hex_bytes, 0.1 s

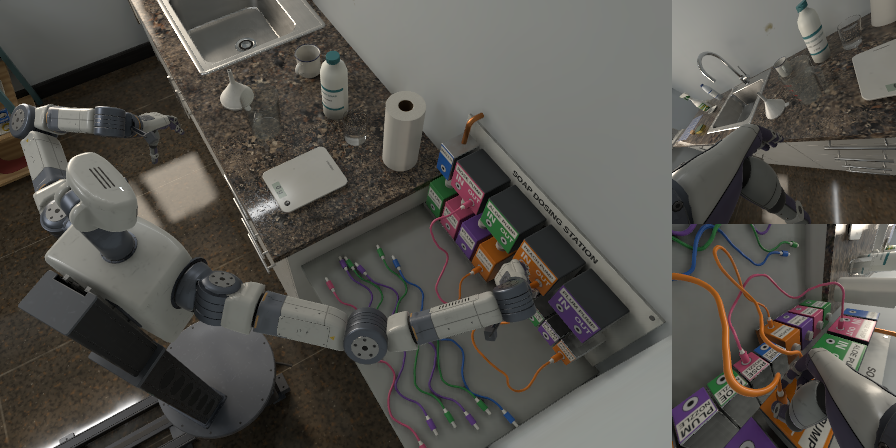R 421 1150 471, 77 63 12, -45 39 81, 10, tips 14 29 124, 16 64 126, 7 45 64, -10 42 57, -22 41 51. L -526 1104 904, 0 100 0, -46 0 -89, 96, tips 15 12 123, 21 -106 124, 4 -106 125, -13 -107 122, -28 -104 102. Base. Camera 1375, -4 87 50, 100 4 0

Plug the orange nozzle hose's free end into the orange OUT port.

8247FB7DF7FA7D3802DF48008008007FC7EE7FA8008098128017FA8188057FB80D800800800800800800000800800800800800800800800800800800800800800800800800800
